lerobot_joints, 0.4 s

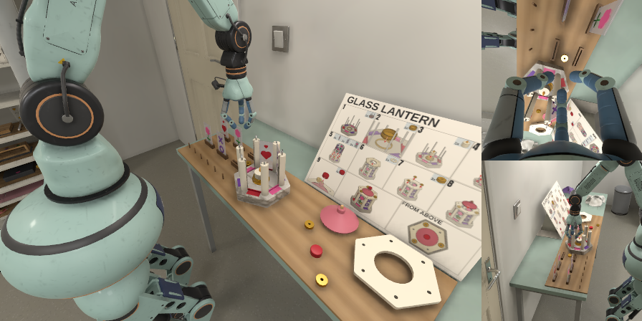R joints -4 17 120 -1 35 18, 397 29 185, 0 0 -100, 98 -21 0, 30, tips 0 -22 146, 20 11 146, -20 12 147. Torso joints 285. Base. Camera 28 -536 513, 44 69 -58, 81 -58 -7
{"j1.pos": -4.3, "j2.pos": 17.5, "j3.pos": 120.0, "j4.pos": -1.4, "j5.pos": 35.5, "j6.pos": 17.7, "grip.pos": 21, "thumb_x.pos": 0.0, "thumb_y.pos": -22.4, "thumb_z.pos": 146.2, "index_x.pos": 20.0, "index_y.pos": 11.2, "index_z.pos": 146.4, "middle_x.pos": -19.8, "middle_y.pos": 11.6, "middle_z.pos": 146.8, "t1.pos": 285.5, "forward.pos": 0.0, "left.pos": 0.0, "turn_left.pos": 0.0}

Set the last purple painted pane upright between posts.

{"j1.pos": -16.4, "j2.pos": 21.6, "j3.pos": 121.2, "j4.pos": -3.3, "j5.pos": 30.2, "j6.pos": 21.8, "grip.pos": 21, "thumb_x.pos": 0.0, "thumb_y.pos": -22.5, "thumb_z.pos": 146.1, "index_x.pos": 20.2, "index_y.pos": 11.2, "index_z.pos": 146.4, "middle_x.pos": -20.1, "middle_y.pos": 11.6, "middle_z.pos": 146.7, "t1.pos": 285.5, "forward.pos": 0.0, "left.pos": 0.0, "turn_left.pos": 0.0}
